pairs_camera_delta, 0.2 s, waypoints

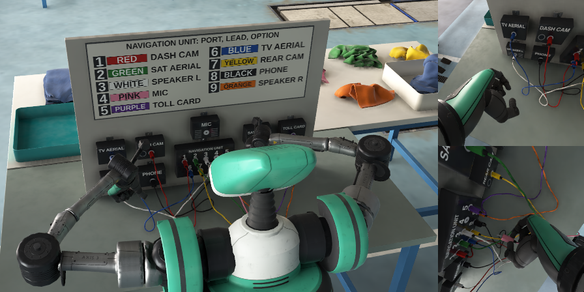R 28 96 1820, -82 37 43, 57 58 59, 1, tips 18 35 106, 19 57 107, 6 45 62, -10 43 56, -22 42 51. L -245 153 1666, 42 63 65, 75 16 -64, 12, tips 17 -28 106, 18 -66 108, 6 -44 74, -10 -40 66, -21 -39 59. Base. Camera 1272, 3 -82 -57

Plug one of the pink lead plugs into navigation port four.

R: position x=-26 y=-8 z=+51 rotation rx=+0.1 ry=-0.2 rz=+0.4 grip=-1 thumb thumb_x=+3 thumb_y=+20 thumb_z=-12 index index_x=+4 index_y=-18 index_z=-11 middle middle_x=+0 middle_y=-1 middle_z=+1 ring ring_x=+0 ring_y=+0 ring_z=+0 little little_x=+0 little_y=+0 little_z=+0 | L: rotation rx=-0.1 ry=-0.1 rz=+0.1 grip=-1 thumb thumb_x=+0 thumb_y=-1 thumb_z=+0 index index_x=-1 index_y=+0 index_z=-1 middle middle_x=+0 middle_y=+0 middle_z=+0 ring ring_x=+0 ring_y=+0 ring_z=-1 little little_x=+0 little_y=+0 little_z=+0 | base forward=+0 left=+0 turn_left=+0.0
